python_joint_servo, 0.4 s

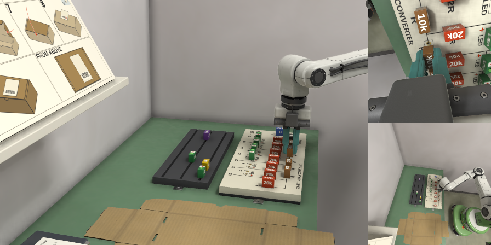R joints 93 89 -101 130 82 -82 -53, 666 -257 39, 0 0 -100, 100 1 0, 15. Torso joints 361. Base. Camera 615 1076 530, 25 -92 -30, -97 -26 0
arm.servo_j([1.629, 1.557, -1.761, 2.268, 1.438, -1.435, -0.930])
arm.gripper.move(0.015)
torso.move(0.361)
base.move(0.000, 0.000, 0.000)

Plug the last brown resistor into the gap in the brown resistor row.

arm.servo_j([1.626, 1.522, -1.808, 2.253, 1.383, -1.420, -0.932])
arm.gripper.move(0.000)
